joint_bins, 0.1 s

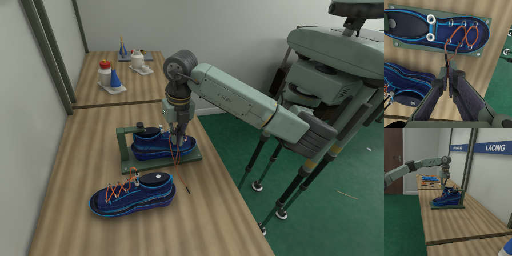R joints -40 109 75 85 72 105 43, 752 -57 154, 0 0 -100, -100 7 0, 2. Torso joints 602. Base. Camera 960 341 577, -43 -64 -64, -87 48 10

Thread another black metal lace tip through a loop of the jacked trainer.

132 127 126 129 129 129 136 0 128 128 128 128
